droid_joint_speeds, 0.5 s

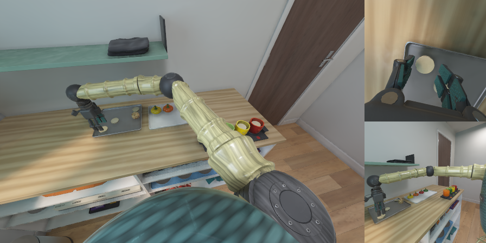R joints 92 7 82 71 -86 -84 -6, 838 159 876, 1 -1 -100, 94 -35 1, 60. Torso joints 590. Base. Head -29 45. Camera 121 -40 1440, 61 -34 -71, -49 -87 0

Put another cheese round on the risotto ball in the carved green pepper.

[-0.07, -0.01, -0.03, -0.01, -0.05, 0.06, 0.00, 0.46, 0.005, 0.000, 0.000, 0.000, 0.00, 0.00]
